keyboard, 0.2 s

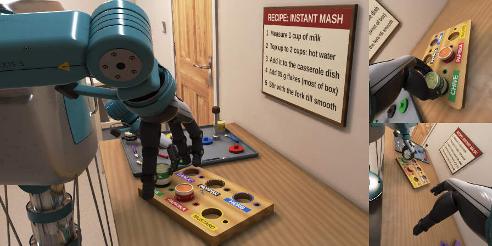R -30 227 472, 0 100 0, 48 0 88, 96, tips 15 -12 123, 21 106 124, 4 106 125. L -91 452 963, -1 100 0, -100 -1 6, 43, tips 15 -19 124, 24 -77 126, 6 -77 125. Base. Camera 530, -1 31 95, 100 5 0

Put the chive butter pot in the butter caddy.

L> a1 f1 l1 x14
